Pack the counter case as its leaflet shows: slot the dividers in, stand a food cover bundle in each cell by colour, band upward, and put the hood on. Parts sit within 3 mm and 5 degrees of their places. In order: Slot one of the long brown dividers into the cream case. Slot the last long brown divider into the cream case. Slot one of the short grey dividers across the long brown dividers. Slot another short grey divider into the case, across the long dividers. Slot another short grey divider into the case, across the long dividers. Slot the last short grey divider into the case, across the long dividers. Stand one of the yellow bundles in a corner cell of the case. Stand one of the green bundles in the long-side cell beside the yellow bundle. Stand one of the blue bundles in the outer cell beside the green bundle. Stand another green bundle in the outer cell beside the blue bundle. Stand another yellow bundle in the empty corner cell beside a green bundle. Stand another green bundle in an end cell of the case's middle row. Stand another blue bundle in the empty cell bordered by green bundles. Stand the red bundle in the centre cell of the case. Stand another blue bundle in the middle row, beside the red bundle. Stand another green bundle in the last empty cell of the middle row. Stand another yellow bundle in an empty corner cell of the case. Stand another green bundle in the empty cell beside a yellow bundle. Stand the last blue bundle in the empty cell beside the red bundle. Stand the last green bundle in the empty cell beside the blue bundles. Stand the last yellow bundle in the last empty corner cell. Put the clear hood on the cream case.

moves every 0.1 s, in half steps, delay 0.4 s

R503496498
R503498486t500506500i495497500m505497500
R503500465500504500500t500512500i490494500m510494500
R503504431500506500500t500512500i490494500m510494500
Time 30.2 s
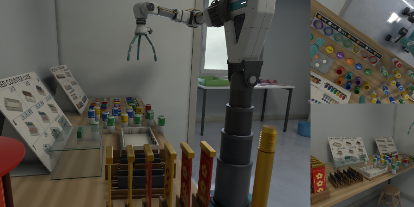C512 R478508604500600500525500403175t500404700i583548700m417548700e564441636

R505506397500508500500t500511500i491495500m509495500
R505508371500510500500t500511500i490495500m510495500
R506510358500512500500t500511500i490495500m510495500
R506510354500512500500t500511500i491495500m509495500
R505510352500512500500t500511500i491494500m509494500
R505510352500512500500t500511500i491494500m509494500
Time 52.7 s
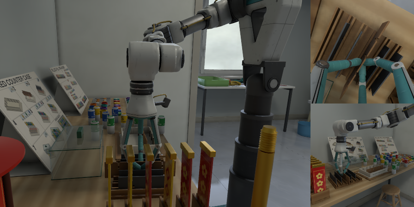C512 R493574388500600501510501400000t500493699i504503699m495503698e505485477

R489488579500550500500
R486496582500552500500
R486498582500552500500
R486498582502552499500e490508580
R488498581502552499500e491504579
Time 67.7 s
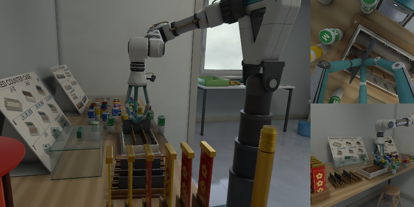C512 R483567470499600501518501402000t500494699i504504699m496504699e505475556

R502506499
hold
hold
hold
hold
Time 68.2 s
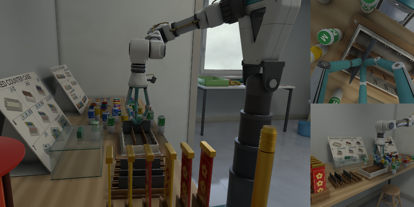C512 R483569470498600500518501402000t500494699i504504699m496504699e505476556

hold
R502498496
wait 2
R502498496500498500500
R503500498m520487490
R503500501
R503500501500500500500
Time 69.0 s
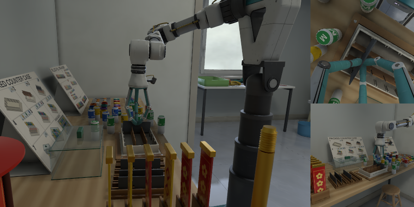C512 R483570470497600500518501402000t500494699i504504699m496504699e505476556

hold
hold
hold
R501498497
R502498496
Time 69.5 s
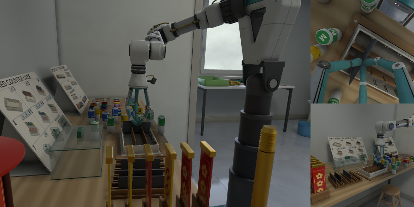C512 R483570470497600500518501402000t500494699i504504699m496504699e505476556

R501498494500498500500
hold
hold
hold
R502500499
R502500499500502500500
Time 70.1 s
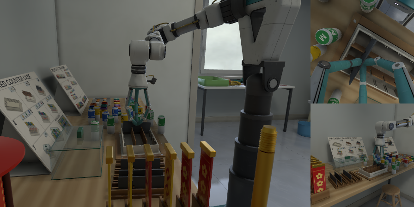C512 R483570470498600500519501402000t500494699i504504699m496504699e505476556

R501500502
hold
R501498502500502500500
hold
R501498502500502500500
R502500499
R502500499500498500500
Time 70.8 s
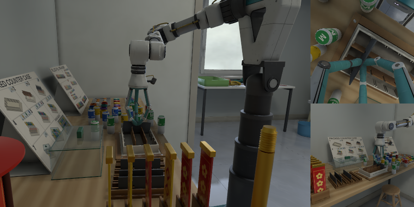C512 R483570470498600500518501402000t500494699i504504699m496504699e505476556

hold
R501500497
hold
hold
R502490499
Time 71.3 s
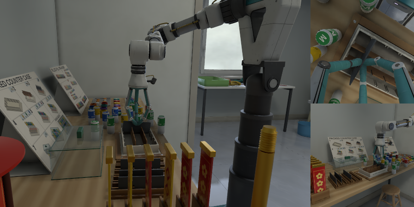C512 R483570470498600500517501402000t500494699i504504699m496505699e505476556

R500482500
R500474500501502502500
R502472499
hold
hold
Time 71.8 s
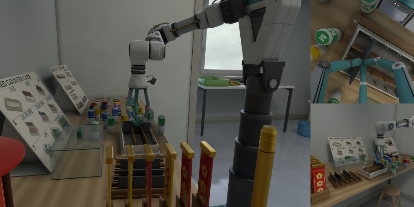C512 R483570470498600500518501402000t500494699i504504699m496504699e505476556

hold
hold
hold
R502502499498500497500
R500506500497500495500
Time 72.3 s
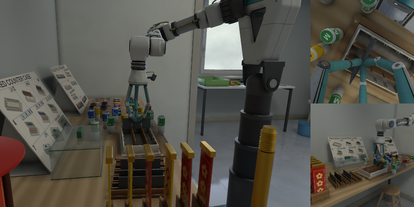C512 R483566470497600501518501402000t500494699i504504699m496505699e505475557

R498510501495500496500e504496509
R500512500
R502512499
R503510498
R502510499
hold
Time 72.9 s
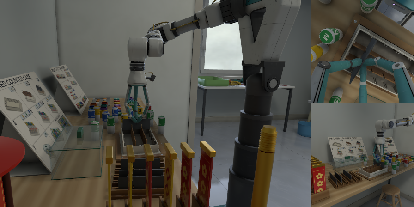C512 R483567470499600499518499402000t500494699i504504699m496505699e505475557

R502502499
hold
hold
R503510498
R503522498
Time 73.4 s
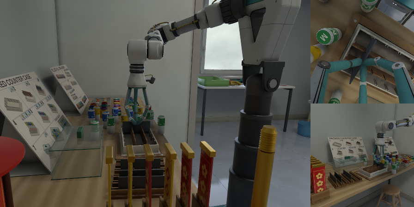C512 R483570470499600498518498402000t500494699i504504699m496505699e506475557

R502532499
R502532499
R502522499
R502512499500500500500
R502502499
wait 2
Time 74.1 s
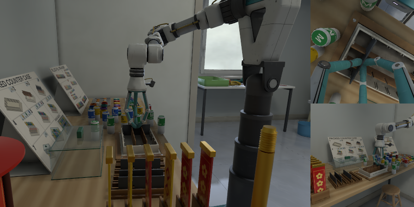C512 R483574470499600498518498402000t500494699i504504699m496505699e506477557

Rt500509497i490493496m510493496
R502500499t500499500i500500501m501500500
Ri501500500m499500500
Rt500499500i501501500m499501500
Rt500499499i502501499m498501499
Rt500498500m497501500
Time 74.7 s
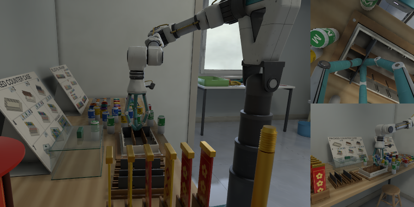C512 R483575470500600498518498402000t500494699i505505699m496505699e506478556

Rt500496500i503502500m495502500
Rt500497500m494503501
R503492498i504502501m493503501
R503484498i505502501m492503502
R502466499
R501448494i504501501m494502502
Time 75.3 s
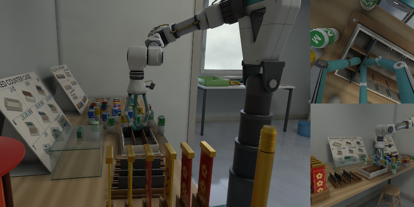C512 R483576470500600498518498402006t500489699i506506698m495506698e506478556

R503430472
R509426444i500499500m500499500
R513442406502502499500m502498499e462486429
R518466379502504499500e457500399
R520486361502506499500i500499500m501498500e457510378
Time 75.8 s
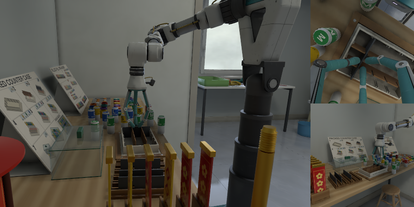C512 R483570470499600498518498402015t500488699i511508699m487509700e506477557

R522496353
R521496351501504502500
R521496351501504502500
R522498353501506502500
R522498353
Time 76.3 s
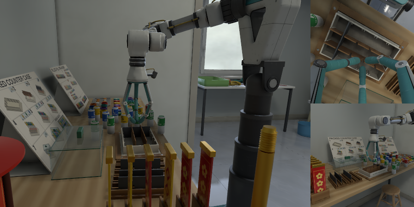C512 R485562450500600499515499401013t500488699i511507699m489507700e499475543

R522498353500506500500e503506360
R522498353
R521502366500504500500
R517508382
R514518418498502501500
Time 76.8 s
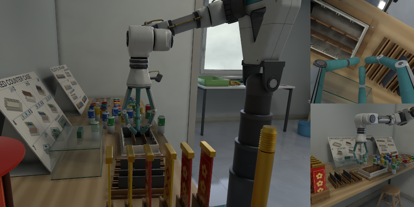C512 R489562421500600500512500401012t500488699i511506699m489506700e495479514

R508524450
R505522478
hold
hold
hold
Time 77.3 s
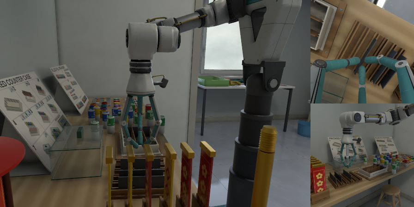C512 R492564397501600501510500401012t500488699i511506699m489506700e498480489

hold
R503510498t500497500i502501500m498501500
R503524498
R503536498i502501500
R503538498501502502500
R503536501
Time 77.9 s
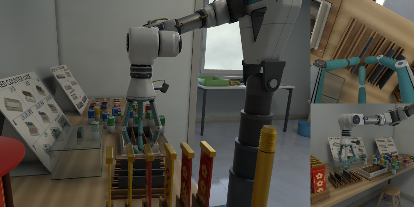C512 R492566396500600500510500401013t500488699i511506699m489506700e499481487

R503528501
R503518501
R502508499
hold
hold
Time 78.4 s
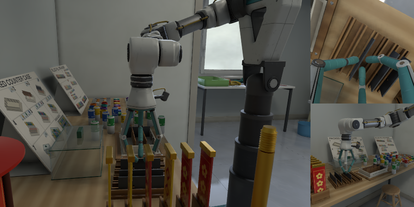C512 R492573396500600500509500400017t500485699i513508700m487507700e501484486

hold
Rt500504501i496497500m505497500
hold
Rt500505500i496498500m505497500
Rt500506500i495498500m505497500
Rt500506500i496498500m505497500
Rt500501500i496497500m501499500
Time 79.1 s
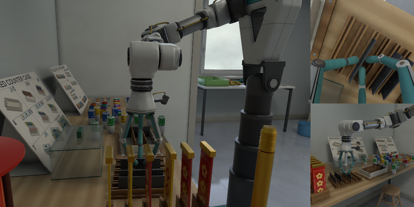C512 R492575396499600500509500400016t500486699i512507700m488507700e502486486

Ri495496500
Rt500509497i493495497m509494496
Rt500516494i486491492m517490492
Rt500521492i480488489m523487489
R502488499t500519492
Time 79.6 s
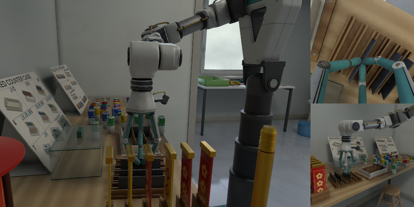C512 R492575396499600500509500400004t500491701i507505700m494504701e502486486

R502470499t500518493i481487490m521486489
R503440501i482487490e484468508
R502410506e477452512
R498406530500498500500
R494426568500496500500
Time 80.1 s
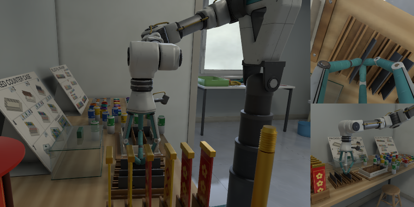C512 R492575396499600500509500400000t500493699i504504699m496504699e502486486

R490458604
R488480626502494499500
R486492635502494499500
R488496636502494499500e492488631
R488498636502494499500
